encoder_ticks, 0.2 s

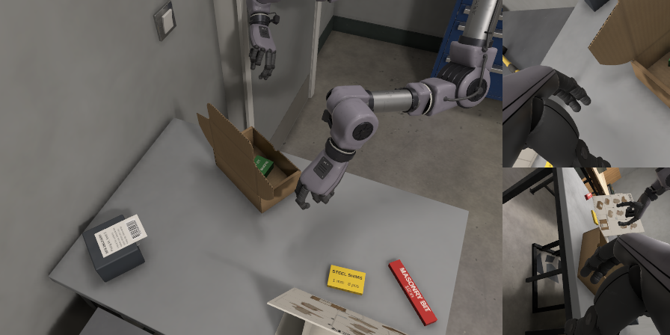R joints 7 -2 94 49 -83 -106, 481 -106 117, 44 23 -87, -18 97 17, 58, tips 15 11 124, 24 83 125, 5 83 125, -11 40 66, -27 38 60. L joints 11 23 93 17 -80 17, 496 425 164, -21 -7 -98, -94 -26 22, 75, tips 14 -2 124, 25 -91 125, 5 -92 126, -11 -40 66, -27 -38 59. Torso joints 690. Base. Camera 785 963 1012, -14 -61 -78, -96 29 -5
2123,2026,3121,2603,1104,842,58,15,11,124,24,83,125,5,83,125,-11,40,66,-27,38,60,2168,2309,3104,2237,1141,2240,75,14,-2,124,25,-91,125,5,-92,126,-11,-40,66,-27,-38,59,690,0,0,2048

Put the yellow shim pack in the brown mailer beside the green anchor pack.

2123,2026,3121,2602,1104,842,58,15,10,124,24,83,125,5,83,125,-11,40,66,-27,38,60,2163,2332,3068,2196,1175,2340,75,15,-1,124,25,-91,125,5,-92,126,-11,-40,66,-27,-38,59,690,0,0,2048
